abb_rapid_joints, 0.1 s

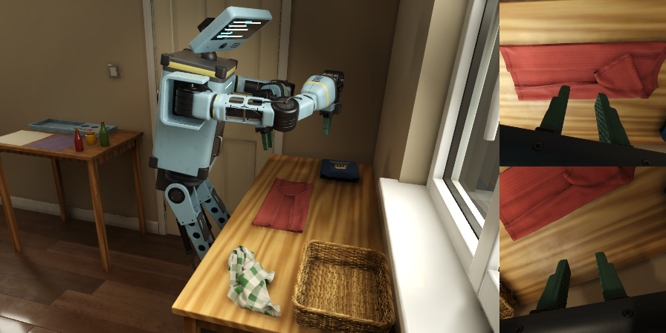R joints 94 7 -66 68 75 -110 79, 528 -34 1109, -1 0 -100, 36 93 0, 33. L joints 93 13 -88 125 74 -94 86, 290 -15 1022, 16 -7 -99, 42 91 0, 33. Torso joints 506. Base. Camera 344 -1496 1508, -8 93 -37, 99 10 3
T_ROB_R: MoveAbsJ [93.9,6.6,-65.5,68.2,74.7,-109.6,78.6], vmax, fine, tool0;
T_ROB_R: g_MoveTo 32.6;
T_ROB_L: MoveAbsJ [92.6,12.6,-87.8,124.7,74.3,-94.2,86.2], vmax, fine, tool0;
T_ROB_L: g_MoveTo 32.6;
Set_torso [506.3];
Set_base [0.0,0.0,0.0];

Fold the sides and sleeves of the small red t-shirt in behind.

T_ROB_R: MoveAbsJ [93.9,6.7,-65.5,68.5,74.7,-109.7,78.9], vmax, fine, tool0;
T_ROB_L: MoveAbsJ [92.7,12.6,-87.8,124.8,74.3,-94.2,86.4], vmax, fine, tool0;
Set_base [26.6,33.1,4.0];
